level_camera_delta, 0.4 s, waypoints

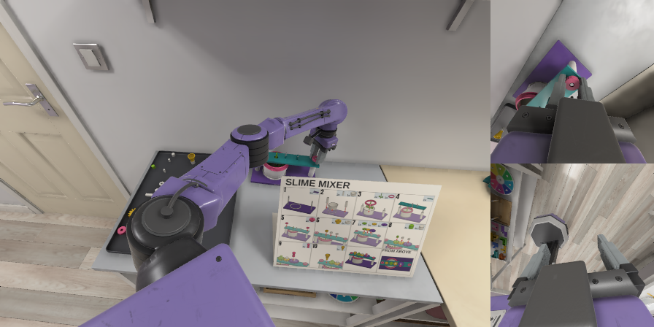R 452 408 -242, 0 100 0, 53 0 -85, 94. L 280 593 598, 1 100 0, 44 0 -90, 27. Base. Head 58 46. Camera 712, 0 72 69, 100 0 0

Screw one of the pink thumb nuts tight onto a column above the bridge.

R499500500 L500500500501621500490 B500500500 E499500
